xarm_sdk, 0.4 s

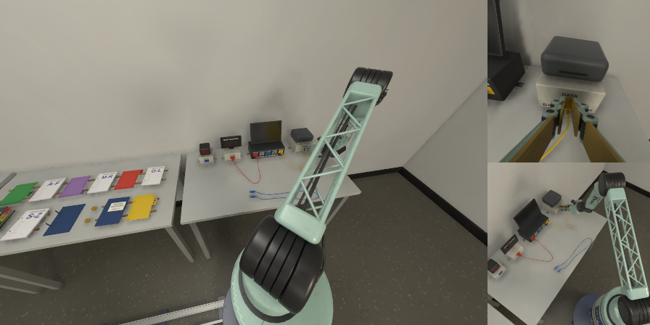R 221 -1015 66, 57 -54 -62, -69 -72 0, 15. Base. Camera 28 143 911, 42 -59 -69, -81 -59 0
arm.set_servo_cartesian([220.5, -1014.9, 65.8, 180.0, -51.6, -43.7])
arm.set_gripper_position(72)
base.move(0.0, 0.0, 0.0)

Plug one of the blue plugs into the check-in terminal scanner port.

arm.set_servo_cartesian([221.2, -1014.9, 65.6, 179.9, -51.8, -43.6])
arm.set_gripper_position(129)
